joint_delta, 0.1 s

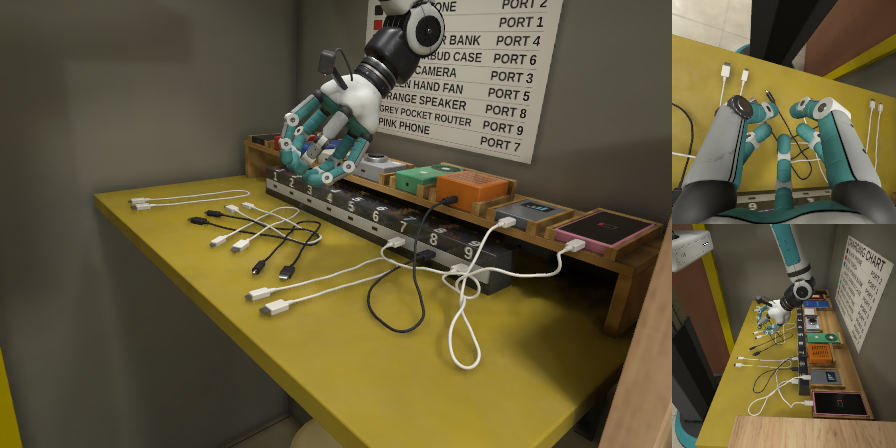R joints 11 62 95 4 62 -63, 419 -52 149, -62 18 -76, 56 78 -27, 33, tips 0 -25 146, 23 -7 146, 14 20 146, -14 20 146, -23 -7 146. Torso joints 964. Base. Camera 28 -582 300, 62 71 -34, 77 -64 5

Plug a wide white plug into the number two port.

R459503510473485474499t500500500i500500500m500500500r500500500l500500500 B500500500
